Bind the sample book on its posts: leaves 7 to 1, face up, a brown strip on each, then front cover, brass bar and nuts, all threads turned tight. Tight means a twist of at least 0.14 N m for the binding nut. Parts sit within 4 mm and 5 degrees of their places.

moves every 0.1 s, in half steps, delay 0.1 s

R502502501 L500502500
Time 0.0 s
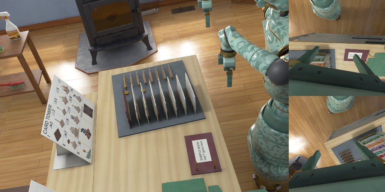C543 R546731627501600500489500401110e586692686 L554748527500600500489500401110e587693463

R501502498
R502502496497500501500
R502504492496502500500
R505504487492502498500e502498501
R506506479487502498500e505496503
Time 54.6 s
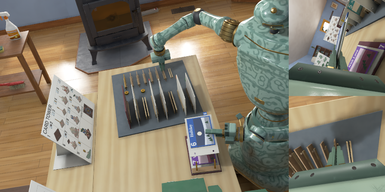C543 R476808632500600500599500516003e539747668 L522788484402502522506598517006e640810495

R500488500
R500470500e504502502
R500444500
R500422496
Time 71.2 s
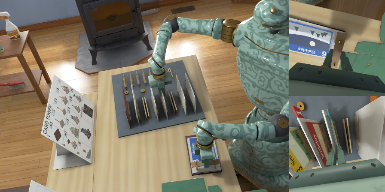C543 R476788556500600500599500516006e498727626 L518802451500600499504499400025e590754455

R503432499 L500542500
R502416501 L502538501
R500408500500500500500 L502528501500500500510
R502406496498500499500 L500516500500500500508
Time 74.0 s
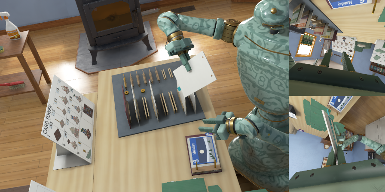C543 R514711504532563429571533562006e496711607 L517755470421532552446503416036e617781450

L509448527516522548500
L510448525515522546500
L511448523516522544500
L512448524515522546500
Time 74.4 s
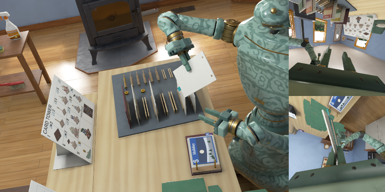C543 R514711504532563429571533562006e496711607 L519744475424502565435492425036e616786456

L514448525515520546500
L515448523515520546500
L516450522515520546500
L513458518512518538500
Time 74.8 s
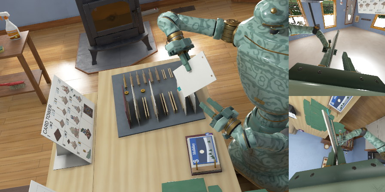C543 R514711504532563429571533562006e496711607 L522732480441470575429476434036e609789465

L511470514509514527500
L506484510505508516500
L503494504
L502500501
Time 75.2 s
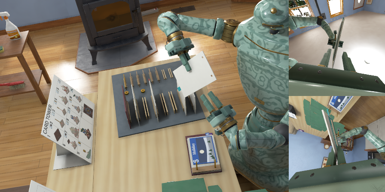C543 R514711504532563429571533562006e496711607 L523727482454456577429467438036e603788471

hold
hold
hold
L495496511
L488488523502498501500
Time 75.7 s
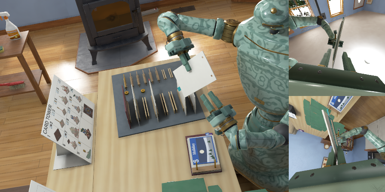C543 R514711504532563429571533562006e496711607 L523726483454456577428467438036e603788471

L480478539
L474472552e470492532
L475474550
L478480538
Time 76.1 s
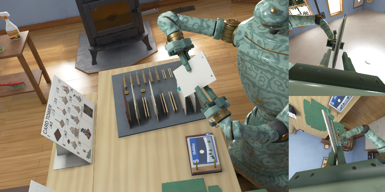C543 R514711504532563429571533562006e496711607 L517720493454455576429467438036e597786477

R502500501 L489488521
L495496509
L500500504
hold
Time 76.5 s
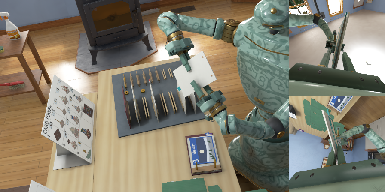C543 R514711504532563429571533562006e496711607 L516719496453455576429467437036e595785479

hold
L502502501500500500464
hold
hold
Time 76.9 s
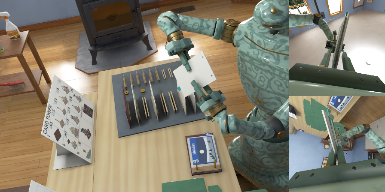C543 R514710504532563429571533562006e496711607 L516719496453455576429467437018e595785479

hold
L501500498
hold
hold
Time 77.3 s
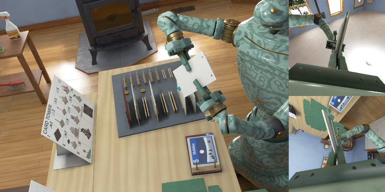C543 R514710504532563429571533562006e496711607 L516719496454455577429467438006e595785478

hold
R502502501500502500518
hold
hold
hold
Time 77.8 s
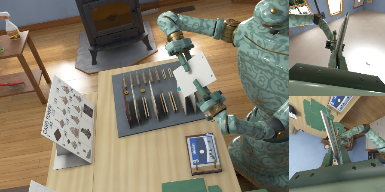C543 R514711504532563429572533562024e496711607 L516719496453455576429467437006e595785478

hold
hold
R498496508
R494486517
R486476531
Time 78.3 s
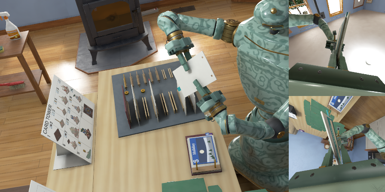C543 R513710505532563429572533562024e496711608 L516719496453455576429467437006e595785478

R480466548502500501500
R474480561506504501500 L502504501504500497500
R471512566513508502500 L503510499508500493500
R465540574518514500500 L502522496515500488500
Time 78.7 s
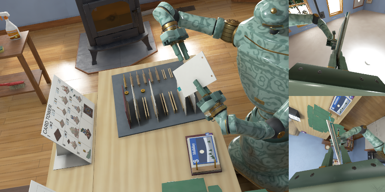C543 R507706518529566431573531561024e498710616 L516719496452454575428471436006e596786479

R460560583524518501500 L504534493524502479500
R456570590529518501500e519512564 L505540489532504472500
R457572593529518501500e522514563 L506546488536504469500
R456570594529520501500 L507550486538504465500
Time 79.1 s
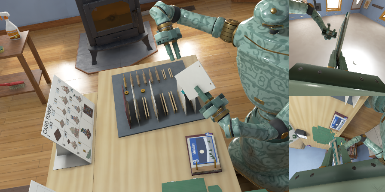C543 R499718535521577440580521556024e501713627 L516727494445449566424496435006e601792482

R457570593530520502500 L505552487536504465500
R457572593529520504500 L505552487536504465500
R456572594529520504500 L506552488538502465500
R456570594529520501500 L505552489538502465500
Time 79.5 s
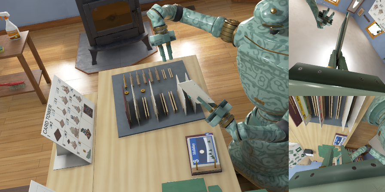C543 R489733555511589455588512546024e505719639 L518738491432449553428536441006e611800487

R457570593529520501500 L505554489536502465500e545522514
R457570593529520504500 L505556489534502464500e545520509
R457570593529518504500 L507554490537502463500
R456570594529518501500 L506554492537500463500
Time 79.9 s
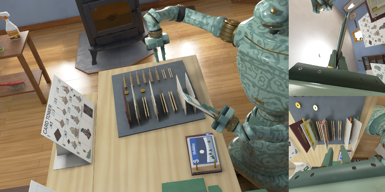C543 R478750578504597476594504532024e511726648 L519751488417459539445573459006e625806489

R455570596529520501500 L506556492535498462500
R460570596526520502497 L506556492535498462500e538508501
R467572595523516503500 L506556492537498463500
R473572592519512503500 L507558495539498464500
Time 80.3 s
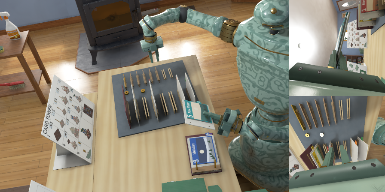C543 R469764597502600492598500520021e515730652 L520762486408474529467592479006e632808489

R483572586513508502500 L507558495537498463500
R493570580508504502500 L507562495536498465500
R499564572 L507564495534498468500e510506530
R502560566e537524528 L507562495527498473500e510504525
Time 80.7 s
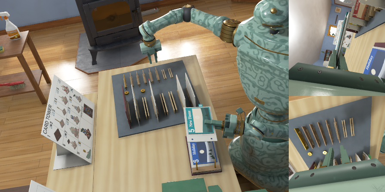C543 R466779615501600500599499515021e522734659 L522775485403493522494600505006e636810493

R503560564 L505556498519500480500e510502516
R503552555 L503542499512500490500
R503540542 L501528498
R502526528 L500516500501500498500
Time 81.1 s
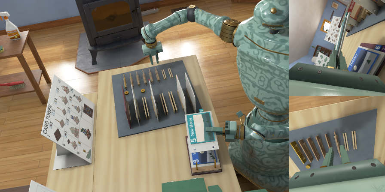C543 R467792629500600500599500516021e530739665 L523786484402502521506598518006e639810497

L502508501
R501504503
hold
hold
hold
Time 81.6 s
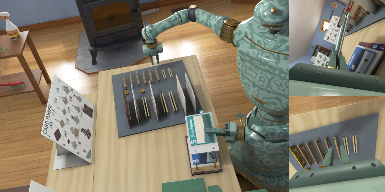C543 R467793631500600500599500515021e531739665 L523787485402503521507598518006e640810497

R500512500
R498526499
R498544499
R499558497
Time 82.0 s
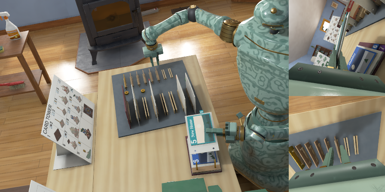C543 R466797631500600500599500515021e531739665 L523787485402503521507598518006e639810497

R498554499
R500542500
R502524501
R502510501
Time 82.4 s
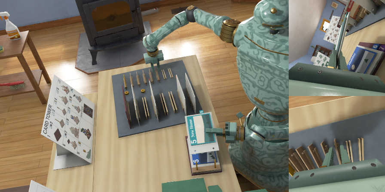C543 R466808630500600500599500515021e529739664 L523787485402503521507598518006e639810497

L500502500
hold
R500502500500500500479
hold
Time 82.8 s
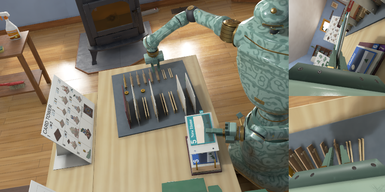C543 R466808631500600500599500515019e529739664 L522787485402503521507598518006e639810497

hold
hold
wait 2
R500488500
R500470500e507504504
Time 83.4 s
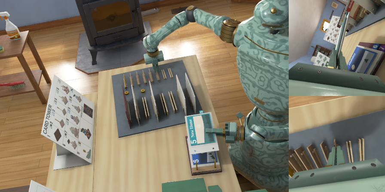C543 R466807631500600500599500515003e529739664 L522787485402503521507598518006e639810497

R501444498e509508505
R500422496
R498406481
R498398461
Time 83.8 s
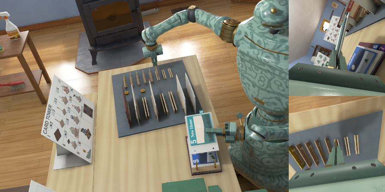C543 R466794630500600500599500515003e530739665 L523787485402503521507598518006e639810497

R498400434
R499408410498500499500
R508432392
R521458385
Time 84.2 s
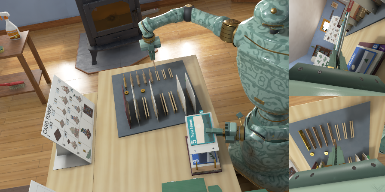C543 R466771610500600500599500515003e520733657 L522787485402503521507598518006e639810497

R538480382
R549494381
R555502382
R557504383496500498500e457476447
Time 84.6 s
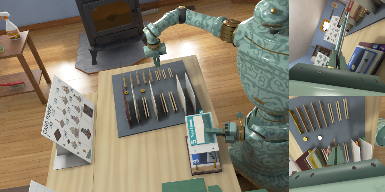C543 R475768588500600500599500515003e513730650 L522787485402503521507598518006e639810497

R556502385e458474441
R558502386e458472429
R557504383e458472416
R557502383496498500500
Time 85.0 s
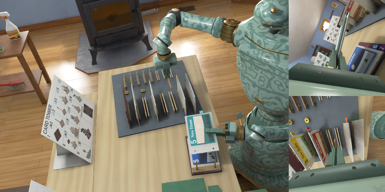C543 R489769560501600500599499515003e501723631 L522787485402503521507598518006e639810498

R558502386
R558502386
R557502383
R556502385
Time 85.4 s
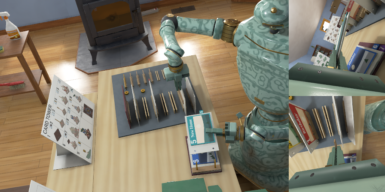C543 R500769538501600499599500516003e496719614 L522787485402503521507598518006e639810498

R556502385
R556502385
R555502387497502501500
R552504385
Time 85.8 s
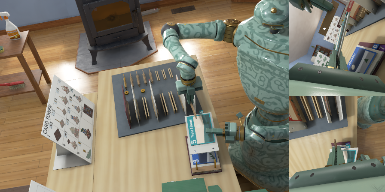C543 R512769513501600499599499516003e495715588 L522787484402503521507598518006e639810498

R539508383494504499500
R526512383489506499500
R513518381487506500500
R505520379484508501500
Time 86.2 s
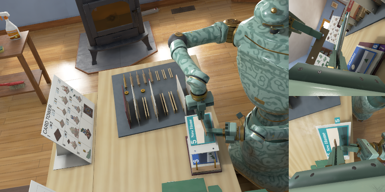C543 R520771484502600494599499512003e505717559 L522787485402503521507598518006e639810498

R503522380483510503500
R503520385484510501500
R502518395484508501500
R501516411486506502500
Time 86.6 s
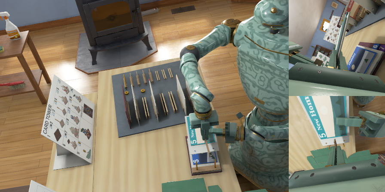C543 R521775462502599485600499506003e515723545 L522787484402503521507598518006e639810498

R500512439490504502500
R499506463493504501500
R497504483
hold
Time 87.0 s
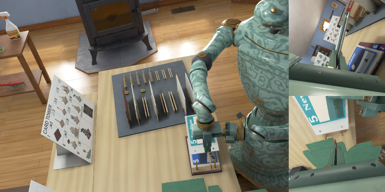C543 R521776450501598479600499502003e526727534 L523787484402503521507598518006e639810497

R498502499499500502500
hold
hold
L502502492
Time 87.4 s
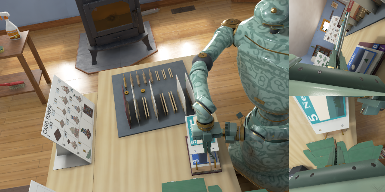C543 R521777449500598479600500502003e527727533 L523787484402503521507598518006e640810497

L500504482
L498508468499498502500
L499510459500496500500
L499508462
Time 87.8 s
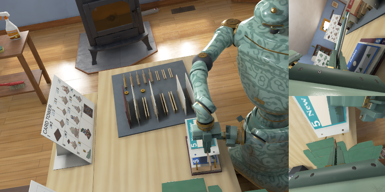C543 R521777449500598479600500502003e527727533 L522788479402502520506598518006e640810494

L500508469500498500500
L501508480
L501508494
L500512500
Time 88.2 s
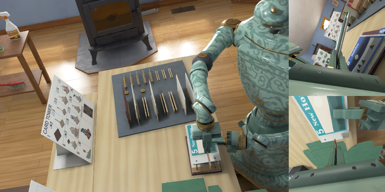C543 R521777449500598479600500502003e527727533 L522790473402503519506598518006e640809490

L500518500
L500524500
L502526501
L503526499
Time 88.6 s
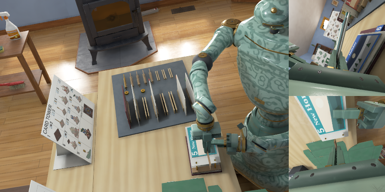C543 R521777449500598479600500502003e527727533 L522794473402502519506598518006e641809490

L500524500
L500518500
L500510500
L500504500
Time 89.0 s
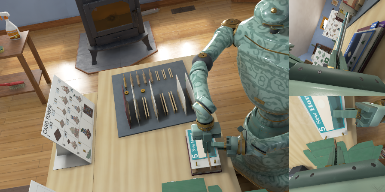C543 R521777449500598479600500502003e527727533 L522798473402503519506598518006e641809491

hold
hold
L502502501500500500540
L502502501500500500540
L500500500499500502535
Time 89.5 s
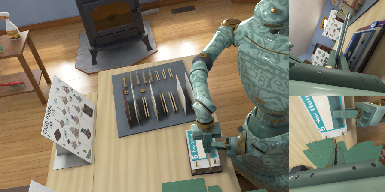C543 R521777449500598479600500502003e527727533 L522798473402503519506598518042e641809491

L500500500
hold
hold
L506502501
